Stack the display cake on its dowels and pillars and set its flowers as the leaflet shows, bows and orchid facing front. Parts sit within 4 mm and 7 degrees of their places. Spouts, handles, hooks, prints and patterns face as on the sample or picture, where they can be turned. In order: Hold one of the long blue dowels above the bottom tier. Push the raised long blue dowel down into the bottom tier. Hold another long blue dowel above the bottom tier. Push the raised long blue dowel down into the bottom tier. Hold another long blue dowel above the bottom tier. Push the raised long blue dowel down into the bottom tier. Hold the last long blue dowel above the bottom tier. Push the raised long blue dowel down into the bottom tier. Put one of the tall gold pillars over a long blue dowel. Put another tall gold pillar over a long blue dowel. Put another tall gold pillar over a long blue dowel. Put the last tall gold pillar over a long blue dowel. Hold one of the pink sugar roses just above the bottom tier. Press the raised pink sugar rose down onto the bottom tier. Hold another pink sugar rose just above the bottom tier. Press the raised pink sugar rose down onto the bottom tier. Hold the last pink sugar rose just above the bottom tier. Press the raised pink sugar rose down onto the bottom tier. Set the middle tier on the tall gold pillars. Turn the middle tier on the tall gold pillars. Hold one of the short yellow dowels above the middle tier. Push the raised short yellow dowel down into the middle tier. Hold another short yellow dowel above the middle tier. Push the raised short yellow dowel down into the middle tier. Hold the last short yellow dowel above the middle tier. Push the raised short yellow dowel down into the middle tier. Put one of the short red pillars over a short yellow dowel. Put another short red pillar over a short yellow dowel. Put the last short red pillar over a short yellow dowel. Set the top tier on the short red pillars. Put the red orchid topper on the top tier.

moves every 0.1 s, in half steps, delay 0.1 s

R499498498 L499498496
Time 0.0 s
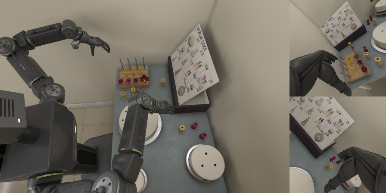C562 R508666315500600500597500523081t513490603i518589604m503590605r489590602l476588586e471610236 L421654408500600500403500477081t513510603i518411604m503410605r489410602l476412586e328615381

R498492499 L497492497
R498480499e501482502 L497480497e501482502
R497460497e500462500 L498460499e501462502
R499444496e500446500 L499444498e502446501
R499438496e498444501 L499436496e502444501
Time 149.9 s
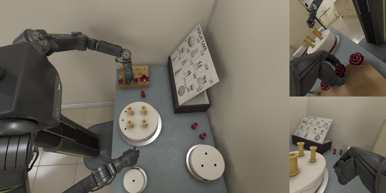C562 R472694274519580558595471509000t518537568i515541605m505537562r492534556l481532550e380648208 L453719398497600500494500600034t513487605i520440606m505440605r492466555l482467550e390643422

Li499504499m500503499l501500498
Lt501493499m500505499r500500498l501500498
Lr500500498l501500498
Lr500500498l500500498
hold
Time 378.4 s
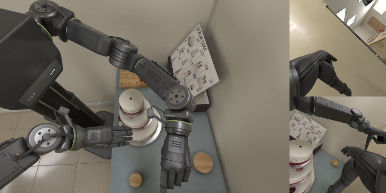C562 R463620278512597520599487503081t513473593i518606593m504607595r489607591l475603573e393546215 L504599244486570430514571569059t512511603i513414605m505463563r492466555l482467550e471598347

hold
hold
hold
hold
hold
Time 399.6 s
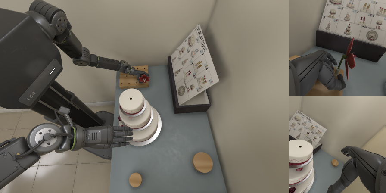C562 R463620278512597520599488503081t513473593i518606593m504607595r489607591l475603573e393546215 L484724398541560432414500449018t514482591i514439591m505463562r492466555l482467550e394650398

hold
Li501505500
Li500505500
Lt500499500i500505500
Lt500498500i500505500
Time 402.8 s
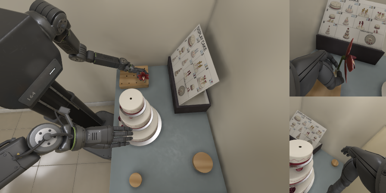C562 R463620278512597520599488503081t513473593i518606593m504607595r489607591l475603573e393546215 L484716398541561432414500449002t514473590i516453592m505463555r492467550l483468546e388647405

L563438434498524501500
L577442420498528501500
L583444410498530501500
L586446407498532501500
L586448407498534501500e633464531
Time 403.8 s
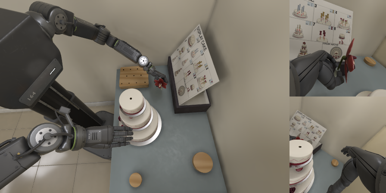C562 R463620278512597520599488503081t513473593i518606593m504607595r489607591l475603573e393546215 L515693364508560420401499489002t514473590i516453592m505463555r492467550l483468546e427634423

L517396412500546500500
L497388418500546500500
L479384427499546502500
L464382433499548502500
L452382441499548502500e538458508
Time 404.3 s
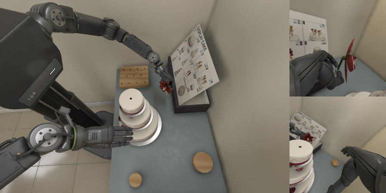C562 R463620278512597520599488503081t513473593i518606593m504607595r489607591l475603573e393546215 L518672346482560422402498521002t514473590i516453592m505463555r492467550l483468546e442625423

L443382445498546501500e534458509
L436384451498546501500
L429386456498544501500
L424386459498544501500
L421388462498542501500
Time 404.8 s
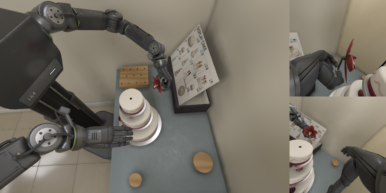C562 R463620278512597520599488503081t513473593i518606593m504607595r489607591l475603573e393546215 L505648335457559432414497552002t514473590i516453592m505463555r492467550l483468546e448616426

L419390463496540501500
L416392461496536501500
L411398459496534501500
L407408458498534501500
L409440459498530501500
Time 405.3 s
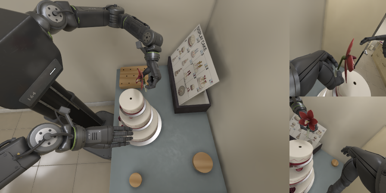C562 R463620278512597520599488503081t513473593i518606593m504607595r489607591l475603573e393546215 L490628327441558444430497571002t514473590i516453592m505463555r492467550l483468546e452610426

L419474463498526501500
L440514473498522501500
L465538485498518501500
L484538494
hold
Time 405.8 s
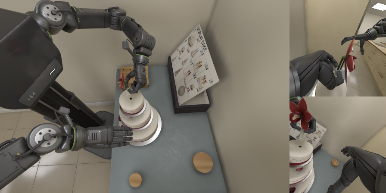C562 R463620278512597520599488503081t513473593i518606593m504607595r489607591l475603573e393546215 L473621320430557457446497584002t514473590i516453592m505463555r492467550l483468546e454612422

L498506499500502500500
L498500501
hold
hold
hold
L498502501504494499500
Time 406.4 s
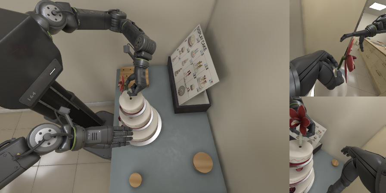C562 R463620278512597520599488503081t513473593i518606593m504607595r489607591l475603573e393546215 L472624320429557459448497586002t514473590i516453592m505463555r492467550l483468546e454614421

L498504499508490498500e502486508
L499508498510486499500
L499510498508488500500
L498514499506492500500
L498516501504496499500
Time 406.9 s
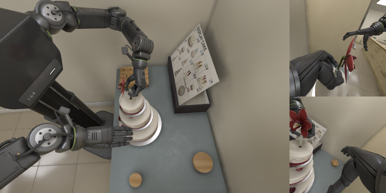C562 R463620278512597520599488503081t513473593i518606593m504607595r489607591l475603573e393546215 L473626319432559457442493581002t514473590i516453592m505463555r492467550l483468546e454612423

L498514501
hold
hold
hold
hold
Lt501492497i501507496m500500506r500500505l499499503
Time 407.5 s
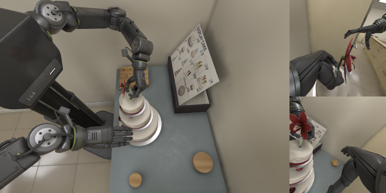C562 R463620278512597520599488503081t513473593i518606593m504607595r489607591l475603573e393546215 L473628319433560457441492581002t514473590i516453592m505463555r492467550l483468546e454612423

Lt502485493i503513492m500500504r500499503l499498501
L496506499t503479488i504518486m500499500r499499499l500499500
L496514499m500500497l501500498
L496522501t502486493i503515490l501500498
L496526501i503516490m500500498r500500498
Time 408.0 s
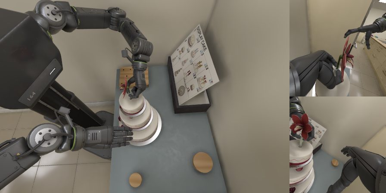C562 R463620278512597520599488503081t513473593i518606593m504607595r489607591l475603573e393546215 L473629319433560457441493581000t514470589i516453591m505463557r491466551l483467546e454612423

L499528502t503484492i504517488m500500498r500499498l500500498
L498526501t503482490i504519486m500500498r500499498l500500498
L498526501m500500498r500499498
L498524501m500499498l500499499
L498518501r500499499
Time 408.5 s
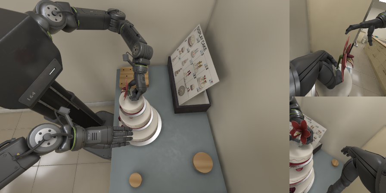C562 R463620278512597520599488503081t513473593i518606593m504607595r489607591l475603573e393546215 L472635319433560457441492581000t514470589i516453591m505463554r492465548l482467544e452614422

hold
hold
hold
hold
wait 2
L499508502500494500500
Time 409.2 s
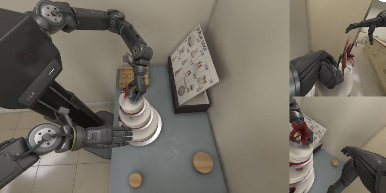C562 R463620278512597520599487503081t513473593i518606593m504607595r489607591l475603573e394546215 L472636319433560457441493581000t515470588i516453591m505462553r492464547l482466543e452615422

L499506502500490500500
L497506503500486500500
L499506502501486502500
hold
L499506502
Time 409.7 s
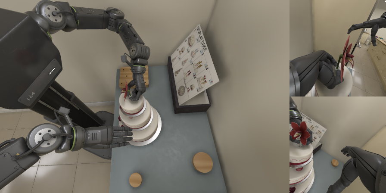C562 R463620278512597520599488503081t513473593i518606593m504607595r489607591l475603573e393546215 L472636319436560452435493576000t515470588i516453591m505462553r492464547l482466543e451614424

hold
Lt502483492l500499499
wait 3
L497508503500494500500
L497508503500490500500
L497508503500490500500
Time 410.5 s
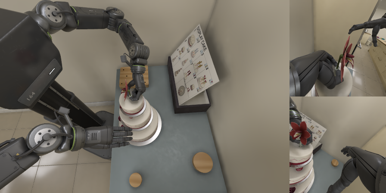C562 R463620278512597520599487503081t513473593i518606593m504607595r489607591l475603573e393546215 L472636319437560450434493575000t515470588i516453591m505462553r492464547l482465542e451614425

hold
hold
hold
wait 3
L496502501t501491497i502510494
L496498501t500501500i500501500
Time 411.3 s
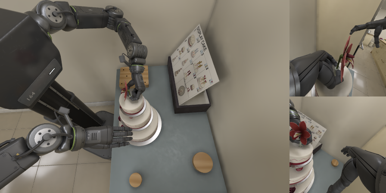C562 R463620278512597520599487503081t513473593i518606593m504607595r489607591l475603573e393546215 L472636319440560448431493572000t515470588i516453591m505462553r492464547l482465542e450613426

L498496501i500499500
L498496501t500501500i500499500
L496496501t500501500i500499499
L496496501t500503501i500498499
Lt500509501i499490499m500501504r500500501l500501503
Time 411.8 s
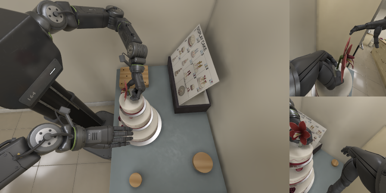C562 R463620278512597520599488503081t513473593i518606593m504607595r489607591l475603573e393546215 L472635319439560448431493572004t514473589i515451591m505462553r492464547l482465542e450613426

Lt500509502i499488500m500500505r500502505
Lt500504501i499493501m500500505r500501504l501501505
Lm500500505l501501503
Li500501500m500501504r500500502
Lm500500503l500500501
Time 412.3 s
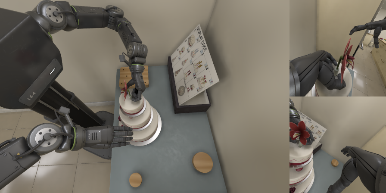C562 R463620278512597520599488503081t513473593i518606593m504607595r489607591l475603573e393546215 L472635319439560448431493572016t514480590i514440592m505463560r492465552l482467547e450613426

Lm500500502r500500502l500500501
L501498502l500500501
L515498510r500500502l500500501
L534496517l500500501
L548494524
L555492526r500501501l501500501
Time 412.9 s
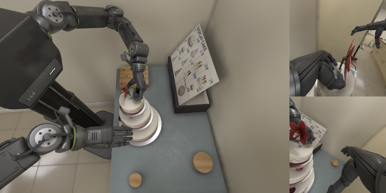C562 R463620278512597520599488503081t513473593i518606593m504607595r489607591l475603573e393546215 L474635320439560448431493572015t514480590i514441591m505463562r492465554l482467549e450612426

L565484523
L573472517499498498500
L587454505498496499500
L595438490497494497500
L586436482
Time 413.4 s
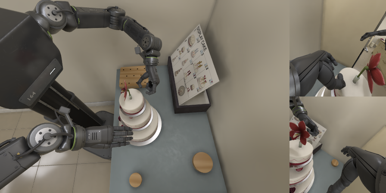C562 R463620278512597520599488503081t513473593i518606593m504607595r489607591l475603573e393546215 L490630325440560447430493571015t514480590i514441591m505463562r492466556l482467550e454612423

L567448479498496499500
L537468485
L514484492
hold
hold
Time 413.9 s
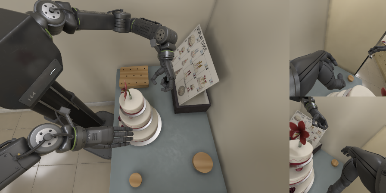C562 R463620278512597520599488503081t513473593i518606593m504607595r489607591l475603573e393546215 L504621322441559445429495570015t514480590i514441591m505463562r492466556l483467550e461611414

hold
Lt499503500i499497500
Lt499509500i499492500
Lt499512503i499487504
Lt499515509i499484510
